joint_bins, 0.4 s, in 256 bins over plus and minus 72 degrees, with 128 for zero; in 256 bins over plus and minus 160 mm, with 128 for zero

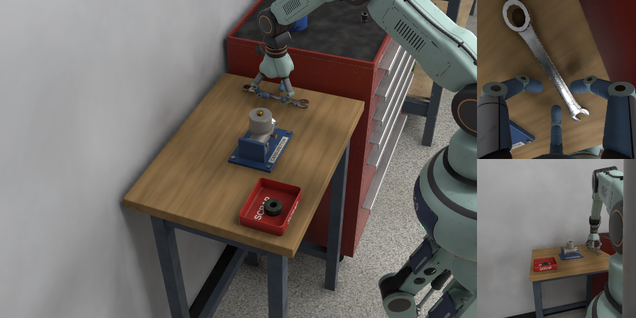R joints 50 52 78 6 47 128, 373 -468 13, 0 0 -100, -100 3 0, 46, tips 0 -31 133, 27 16 133, -27 15 133. Torso joints 304. Base. Camera 538 982 1054, -2 -75 -66, -100 7 -5

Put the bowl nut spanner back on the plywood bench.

129 107 148 131 118 125 143 128 114 137 145 138 139 112 138 139 128 128 128 128
